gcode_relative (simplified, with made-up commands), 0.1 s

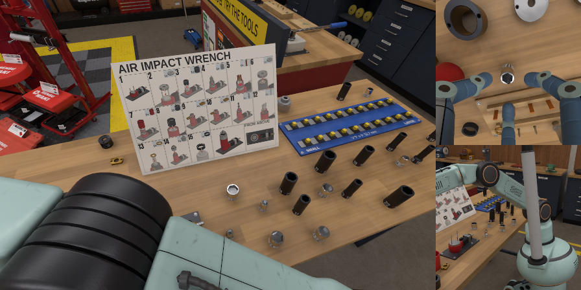R 276 577 69, 0 0 -100, 71 71 0, 48, tips 0 -32 147, 28 16 146, -28 16 146. Base. Camera 52 186 565, 62 -21 -75, -32 -95 0

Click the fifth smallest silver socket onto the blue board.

G91 G1 X-0.6 Y-0.1 Z-1.8 A0.0 B0.0 C0.0 S47.8
